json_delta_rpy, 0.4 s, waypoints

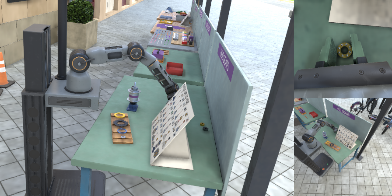R 638 -91 876, 11 -78 -61, -99 -14 0, 32. Base. Camera 227 -1645 1617, 13 92 -37, 99 -10 11

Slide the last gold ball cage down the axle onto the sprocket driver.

{"arm": {"position": {"x": -3.6, "y": 2.6, "z": 13.4}, "rotation": {"roll": 0.0, "pitch": 0.0, "yaw": 0.1}, "grip": 0.28}}
